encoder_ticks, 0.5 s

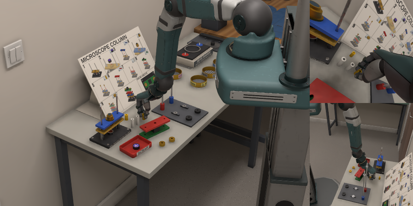R joints 46 93 81 -30 0, 441 -370 37, 0 0 -100, 70 -72 0, 5, tips 15 36 125, 24 56 126, 6 55 125. Torso joints 922. Base. Camera 172 1423 1220, 10 -84 -53, -99 -12 0
2569,3102,2964,1704,2048,5,15,36,125,24,56,126,6,55,125,922,0,0,2048

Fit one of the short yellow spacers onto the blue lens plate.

2523,2894,3161,1712,2049,0,16,47,121,22,49,123,6,51,123,922,0,0,2048
